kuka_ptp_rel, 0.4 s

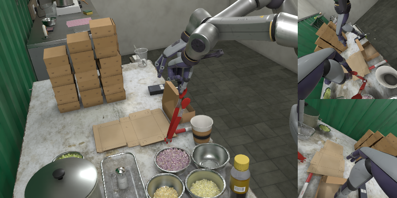R joints -13 28 92 -47 33 40, 627 -212 250, 0 0 -100, 100 0 0, 106, tips 16 -12 136, 28 115 137, 5 116 138, -18 116 134. L joints -30 40 68 -5 46 -34, 604 -15 278, 13 7 -99, -52 86 -1, 0, tips 16 -42 137, 23 -57 137, 6 -34 83, -11 -27 70. Camera 604 888 777, 11 -85 -51, -99 -8 -9

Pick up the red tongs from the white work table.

R: PTP_REL {A1 -0.01, A2 0.04, A3 -0.05, A4 0.01, A5 0.02, A6 -0.01}
L: PTP_REL {A1 0.39, A2 0.60, A3 -2.55, A4 1.95, A5 2.74, A6 -0.77}
L: GRIP(0.3)
L: SET_middle({middle_x 0.0, middle_y 0.4, middle_z -1.2})
